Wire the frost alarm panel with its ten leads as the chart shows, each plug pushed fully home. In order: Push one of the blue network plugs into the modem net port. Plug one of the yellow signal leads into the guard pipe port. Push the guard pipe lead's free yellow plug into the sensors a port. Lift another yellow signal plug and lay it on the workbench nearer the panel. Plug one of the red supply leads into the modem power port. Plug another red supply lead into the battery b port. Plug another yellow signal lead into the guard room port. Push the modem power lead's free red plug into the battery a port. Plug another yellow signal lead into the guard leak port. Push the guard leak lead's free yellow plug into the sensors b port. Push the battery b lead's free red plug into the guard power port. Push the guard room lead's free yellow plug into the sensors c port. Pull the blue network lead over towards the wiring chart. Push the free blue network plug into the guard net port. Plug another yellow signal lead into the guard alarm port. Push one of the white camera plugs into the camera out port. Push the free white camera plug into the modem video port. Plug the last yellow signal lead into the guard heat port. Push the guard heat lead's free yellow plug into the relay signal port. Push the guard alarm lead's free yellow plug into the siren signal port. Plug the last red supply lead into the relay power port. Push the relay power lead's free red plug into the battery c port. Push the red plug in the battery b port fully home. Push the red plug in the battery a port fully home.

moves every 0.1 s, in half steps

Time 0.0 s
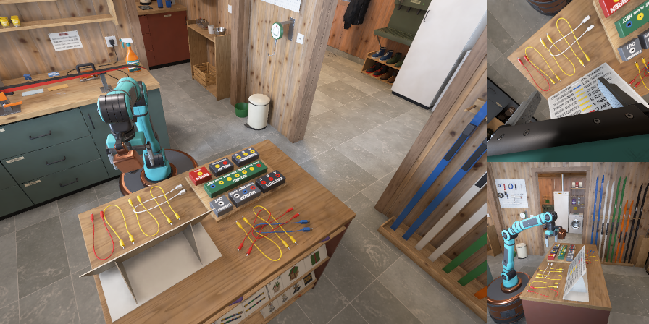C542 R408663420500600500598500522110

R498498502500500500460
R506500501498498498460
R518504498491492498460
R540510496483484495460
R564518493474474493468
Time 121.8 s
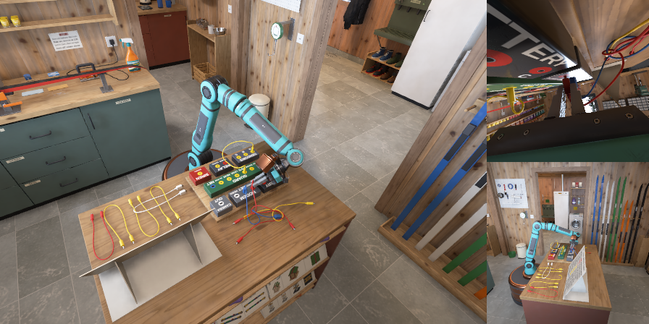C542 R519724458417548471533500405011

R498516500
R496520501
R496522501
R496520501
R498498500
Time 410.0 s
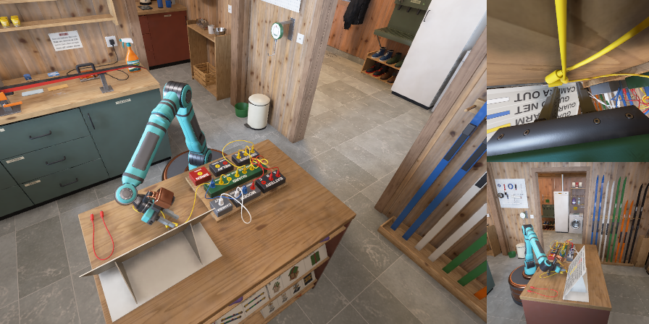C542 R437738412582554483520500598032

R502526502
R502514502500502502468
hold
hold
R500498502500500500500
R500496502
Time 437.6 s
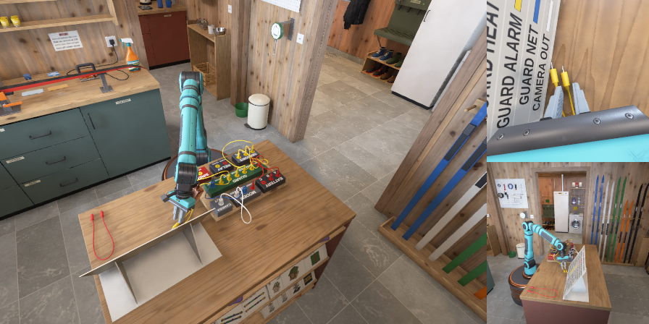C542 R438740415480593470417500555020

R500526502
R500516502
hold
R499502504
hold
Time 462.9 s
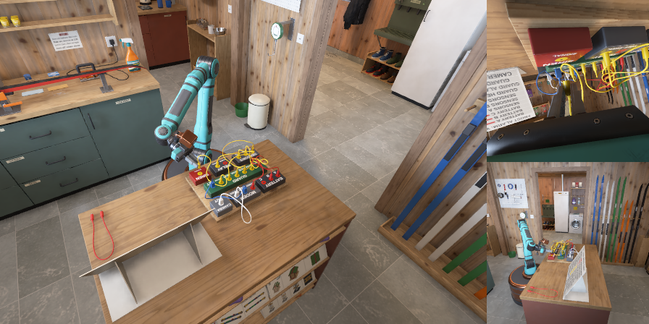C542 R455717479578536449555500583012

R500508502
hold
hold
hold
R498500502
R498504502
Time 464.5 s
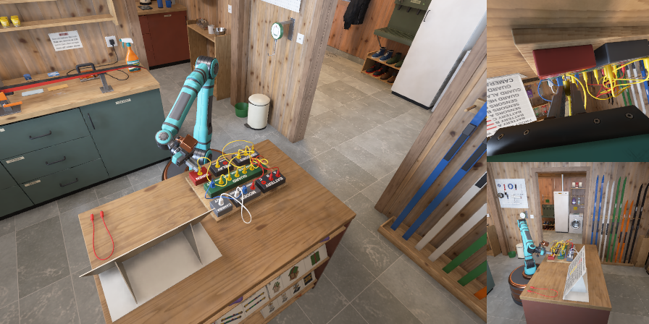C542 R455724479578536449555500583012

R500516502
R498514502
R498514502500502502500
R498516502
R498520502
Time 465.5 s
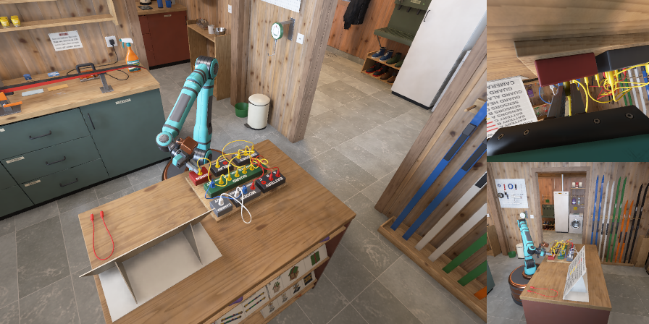C542 R455727479578535448556500583012

hold
hold
R498498502
hold
R498498502502500502500
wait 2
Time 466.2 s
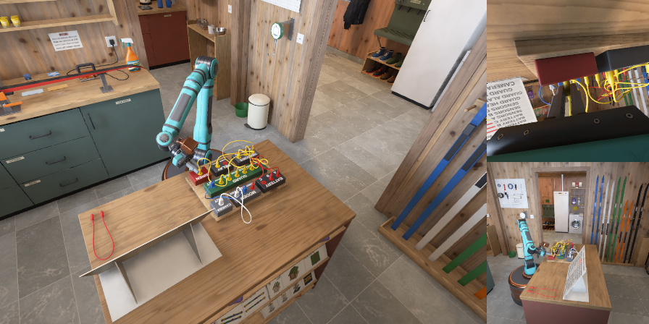C542 R455727479577537448556500583012

hold
hold
R498498502500500500512
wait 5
R499498504
R497496505
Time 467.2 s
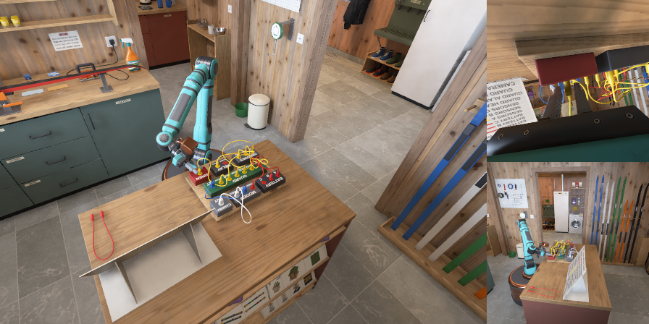C542 R455727479577537448556500583024

R491490508
R486480511
R479466517
R477444517500500502500
R477424517
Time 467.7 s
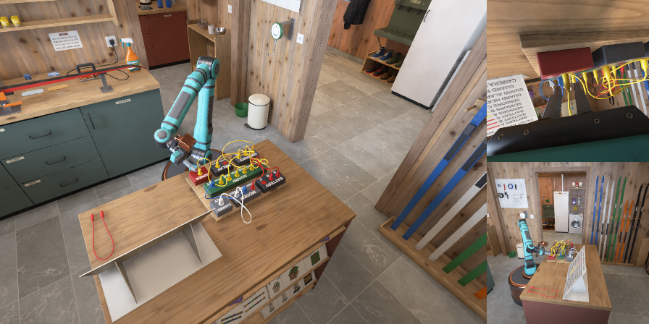C542 R452722482577537448556500583024

R484400512504498507500
R490380510509498512507
R499362504512500520500
R502352500518500527500
R498358490522500534500
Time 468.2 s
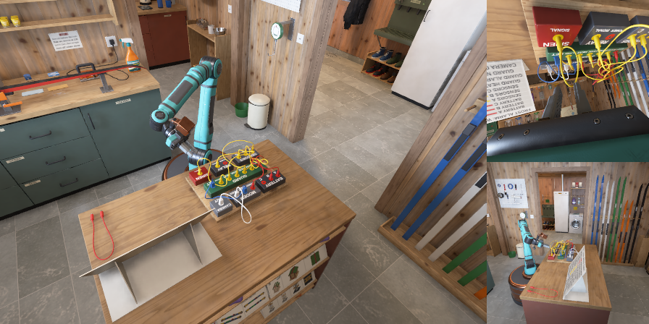C542 R450699483573548451555500583024

R488372482525500540500
R466406466528500543500
R445440452530500545500
R417484436532502546500
R396518422533502550500
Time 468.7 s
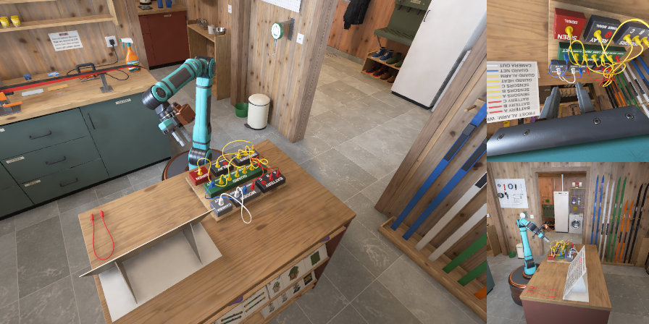C542 R443681476554576464555500583031

R379542413533502552500
R370554407535502552500
R364560408535504552500
R360564409535506550500
R359566415535512548500
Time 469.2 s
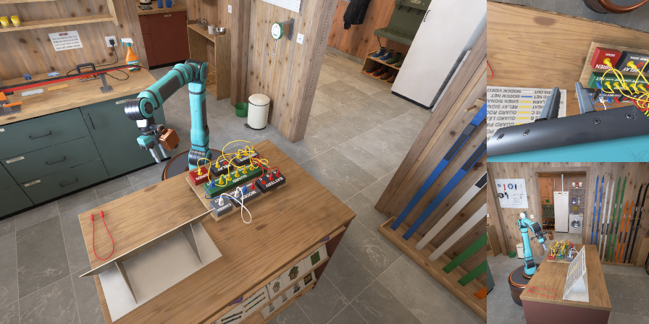C542 R420690459526595483557500582031

R358568419532518544500
R360570425531524542500
R358572430531528539500
R359574432532532536500
R357576434534534534500
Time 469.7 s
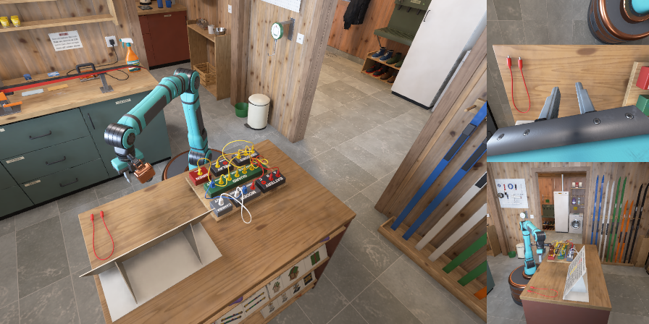C542 R391704442496600504568500573031

R360574438535534531500
R362574439535534529500
R374574445532532526500
R387572450529530522500
R410566462524524517500
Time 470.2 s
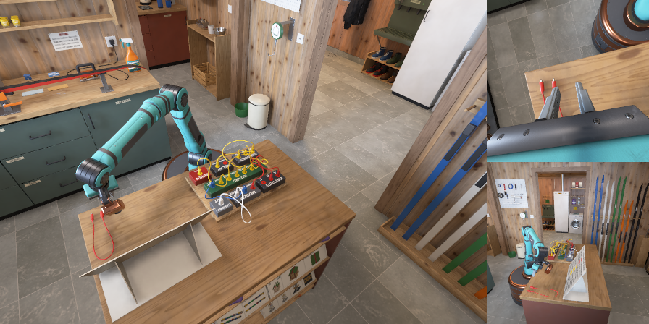C542 R361720428480592533585500553031

R433556471519518512500
R458540484514510507500
R478526494507506505500
R492514500
R498506500
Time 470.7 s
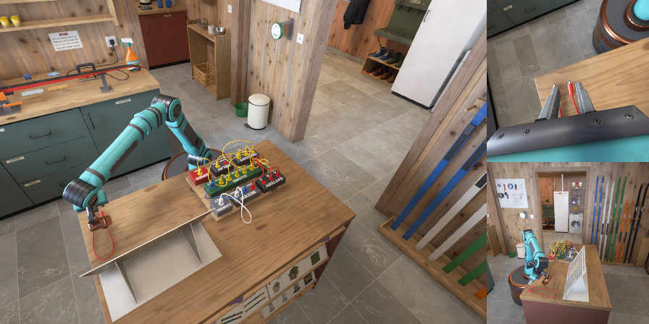C542 R352729424478588543589500545031

R500504500
hold
hold
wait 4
R503496504
hold
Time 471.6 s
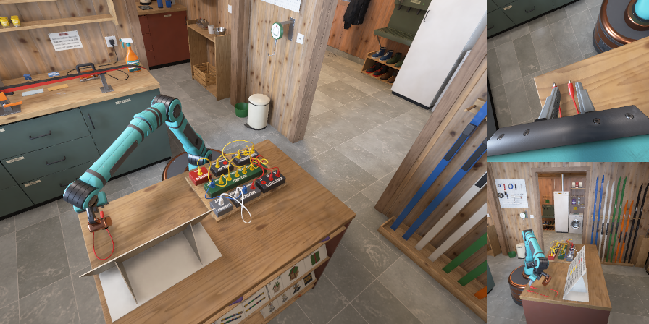C542 R351730423478587543589501545031

hold
R502506502
R504516501
R506532499500502500500
R506544499
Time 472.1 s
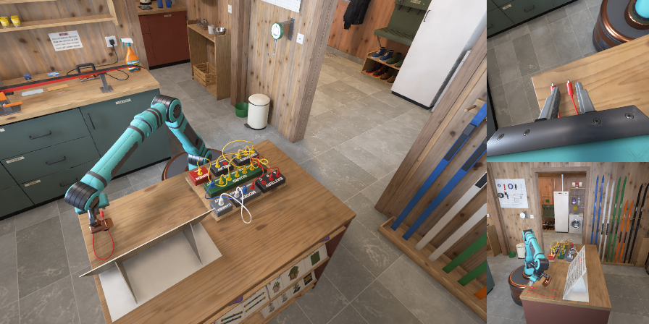C542 R352732423478587543589501545031

R506548499
R504544501
R502534502
R502524502
R500514502
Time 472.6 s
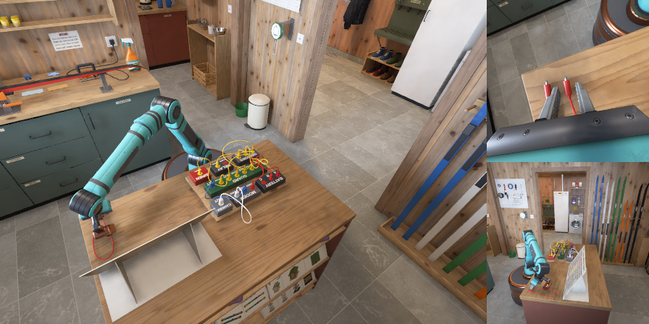C542 R352742423478587543590500545031

hold
hold
hold
R502496502500500500470
hold
hold
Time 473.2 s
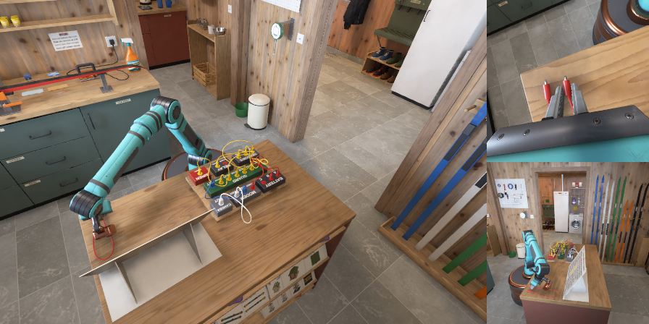C542 R352742423478587543590500545012

hold
R501492504
R501482504
R500466502
R500446502
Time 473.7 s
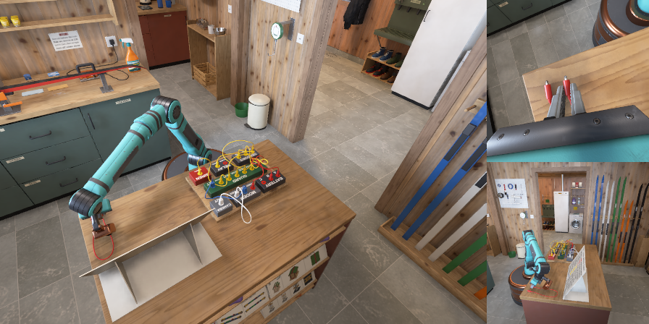C542 R352740423478587543590500545012

R502440502
R503446504
R502462502
R500478502
hold
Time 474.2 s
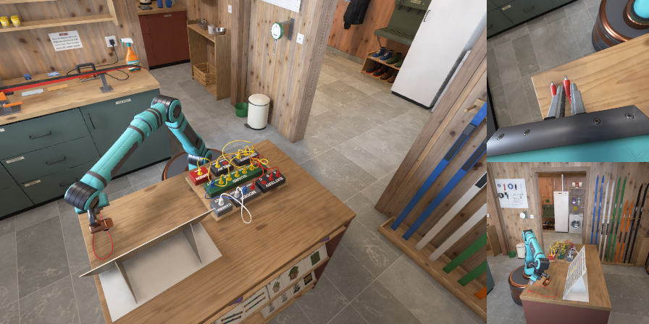C542 R352731423478587543590500545012

hold
hold
R509492502498500498500
R519488502495498497500
R538480504493498495500
R555474507489496494500
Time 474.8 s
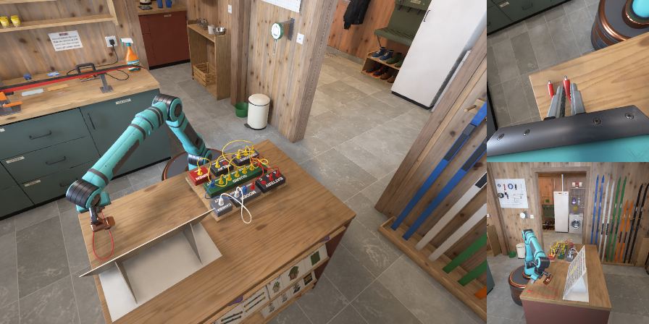C542 R356730423479589541589500545012

R580466512481494490500
R600460520475492487500
R619456532470492484500
R631458542467490480500
R641460550465490479500
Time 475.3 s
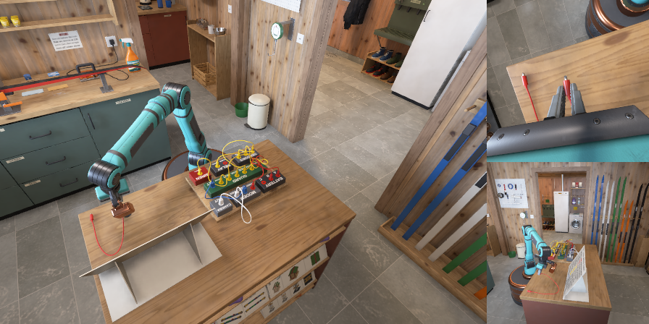C542 R374723427485595526587500550012

R645462557462488477500
R648460563462488475500
R645456568462488473500
R644452572461488471500
R639450577461486471500
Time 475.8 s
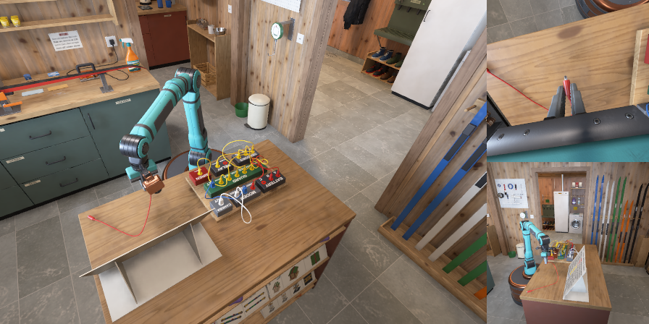C542 R406714441502600497582500558012

R638446581461486471500
R635442586461486469500
R633440588462486467500
R632442591462484467500
R630448593464484467500
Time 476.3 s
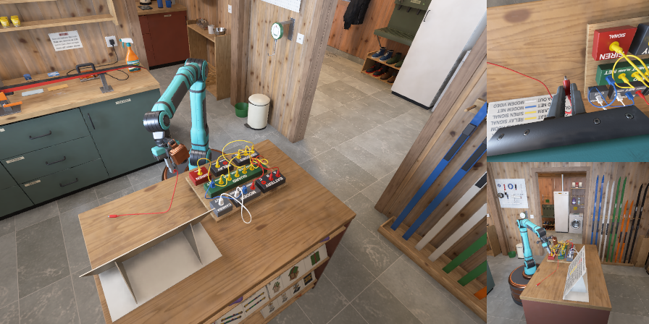C542 R431704456522594475576500565012

R630454595464482467500
R630462601466482464500
R629468606466482464500
R627476608468482464500
R625484609468482464500
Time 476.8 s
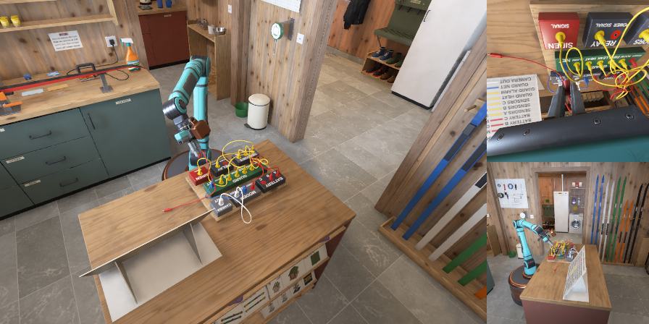C542 R457697476546578458568500574012

R620498603470480463500
R613514599472482465500
R598538588477484468500
R583556572482486473500
R563574554485490479500
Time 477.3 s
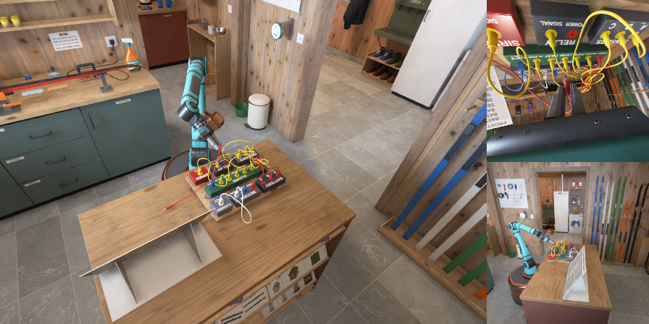C542 R480703496568555452558500582012

R545584540490492484500
R527582523
R515572513
R505552505500498498500
R500534502
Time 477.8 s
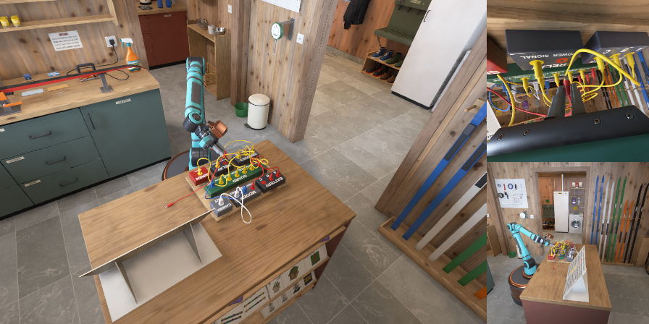C542 R485717500572550452556500583012

R500518500
hold
R500504502
hold
hold
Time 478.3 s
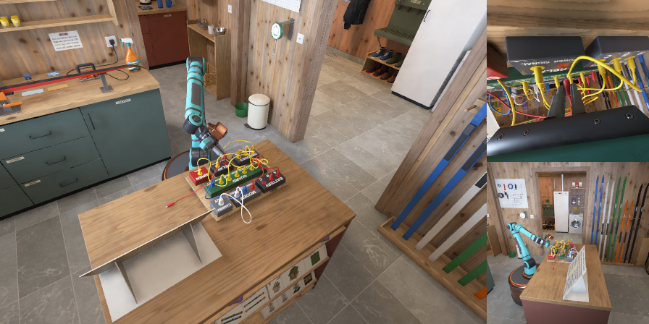C542 R485719501573549452555500583012

hold
hold
hold
R498500498
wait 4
R498502500
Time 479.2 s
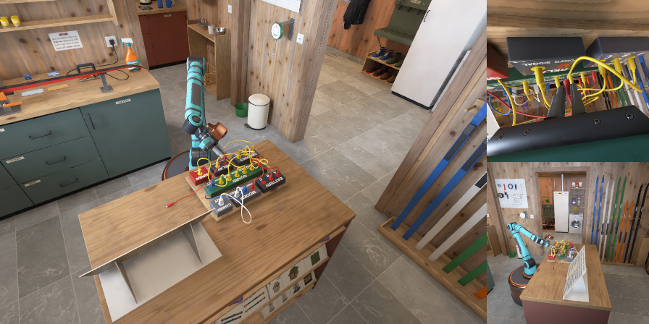C542 R485719500573549452555499583012

R498504498498500498500
R496508499
R498512498
R498512500
R498514500
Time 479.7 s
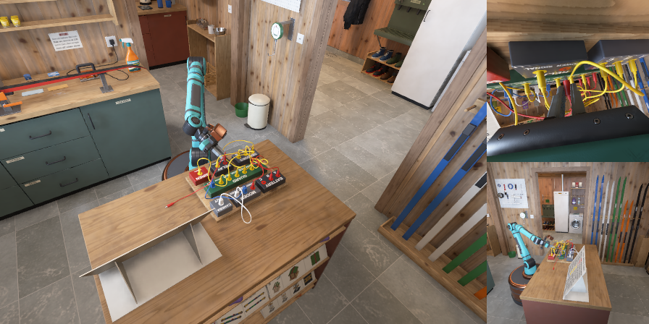C542 R485721500573548452555500583012

R498514502
R500514502
R500514502
R500512500
R500512500
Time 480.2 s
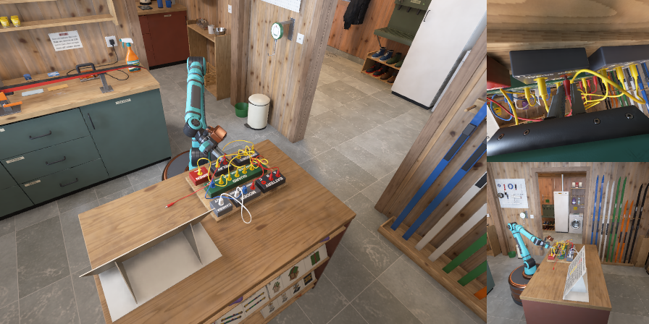C542 R485724500573548452555500583012

R498514498
R498516498
R498518498
R500520498
R500524498
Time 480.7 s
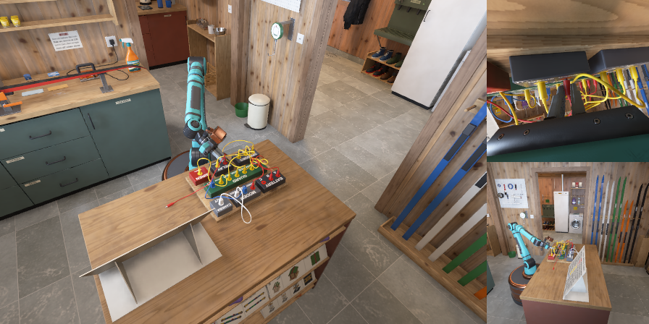C542 R485726500574547451555500583012

hold
R500514498
R500500498500500502500
hold
hold
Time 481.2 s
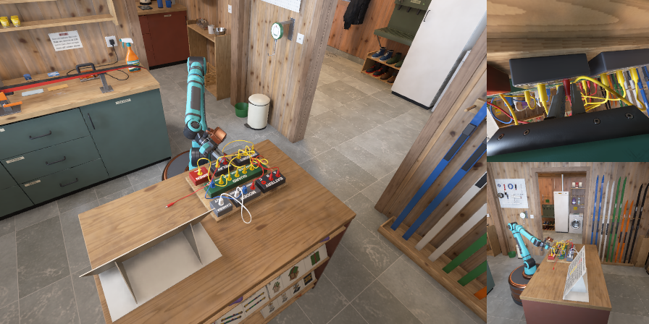C542 R485727501574547451555500584012

R500500498500500500500
hold
hold
R500498498
R500498498500500500512
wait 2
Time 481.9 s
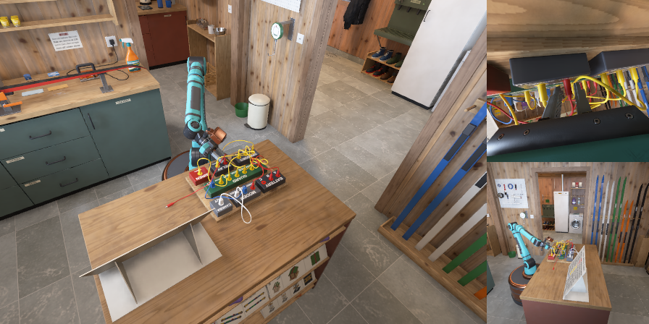C542 R485726500574547452555500584024

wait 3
R498500502
R495496505
R491492508
R486480511
R480468512
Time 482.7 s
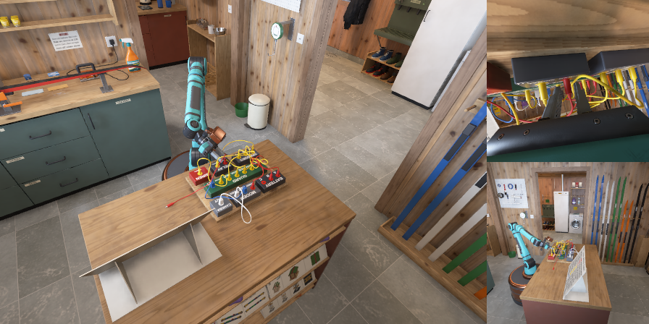C542 R484726501574547452555500584024

R474448514500502502500
R472428512501504504500
R468410505506512507500
R464398493509522512512
R456392477516536517500
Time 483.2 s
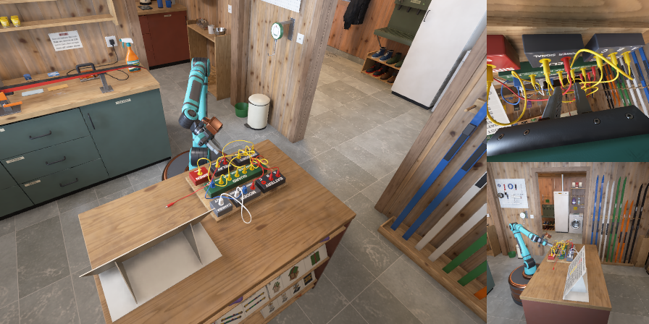C542 R478711503570551449559500581030

R445394461521550522500
R432410441523564522500
R419428425523576520500
R409450409519586514500
R402468396514592509500
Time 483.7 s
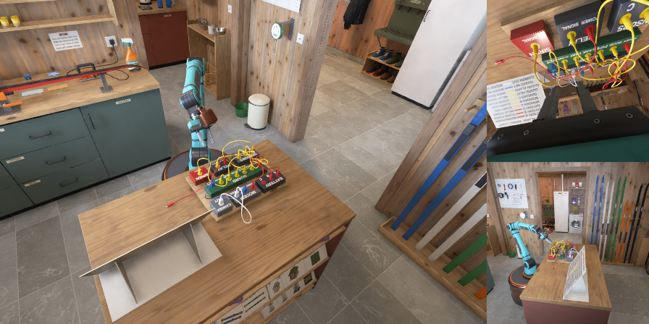C542 R466695493540567437585499553036

R401486388507594505500
R398500385503596504500
R400510386500596502500
R405518389500596502500
R410526394498596502500
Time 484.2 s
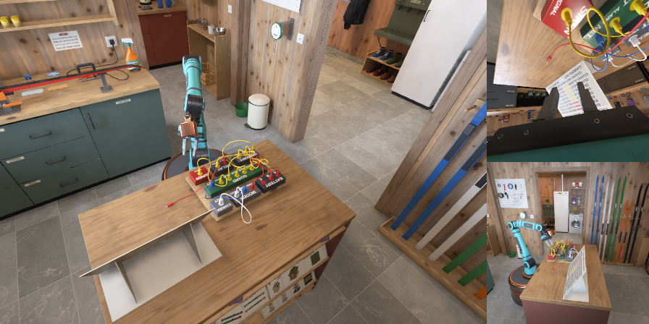C542 R444694468489572431599499484036

R417534397498598502500
R422540402500602502500
R429548407500602502500
R439556415500598502500
R450564427500588502500
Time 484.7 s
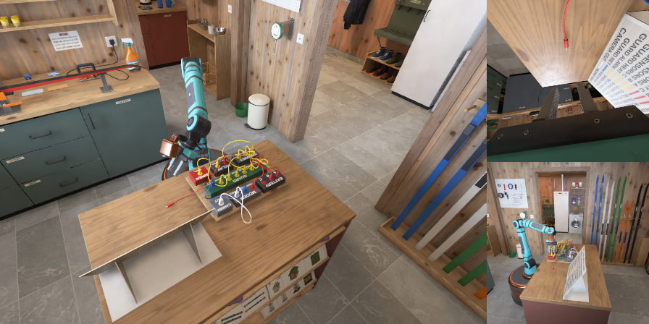C542 R429702448448572454565499424036

R459570443502574502500
R471576459502556502500
R480578474502538502500
R489572488
R495560495
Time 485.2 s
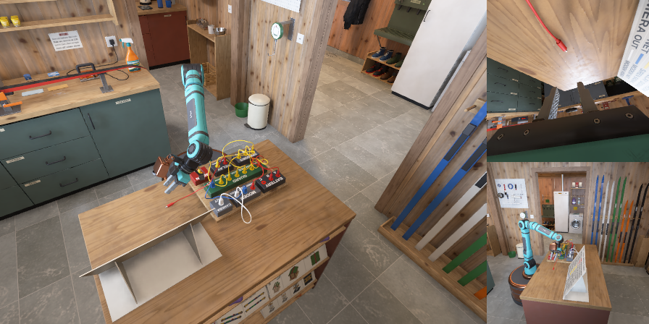C542 R423717439434572478532500405036

R498542500
R498526502
R500514502
hold
R500502502
